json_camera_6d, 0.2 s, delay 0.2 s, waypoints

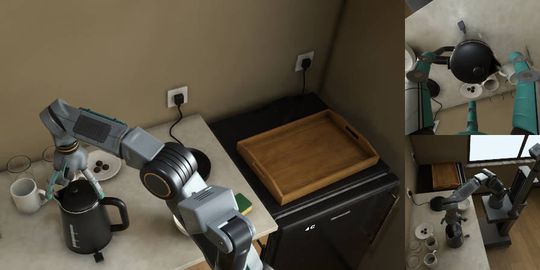R -357 137 1288, -4 71 70, -89 -35 30, 142, tips 0 -82 147, 71 41 147, -71 41 147. Camera 1267, 3 -71 -70
{"arm": {"position": [-0.357, 0.137, 1.288], "rotation": [-0.461, 0.613, -0.641, -0.887, -0.349, 0.304], "gripper": 0.142, "thumb": [0.000, -0.082, 0.147], "index": [0.071, 0.041, 0.147], "middle": [-0.071, 0.041, 0.147]}}

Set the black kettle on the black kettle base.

{"arm": {"position": [-0.358, 0.150, 1.299], "rotation": [-0.461, 0.614, -0.641, -0.887, -0.348, 0.304], "gripper": 0.132, "thumb": [0.000, -0.074, 0.150], "index": [0.060, 0.035, 0.151], "middle": [-0.060, 0.035, 0.151]}}
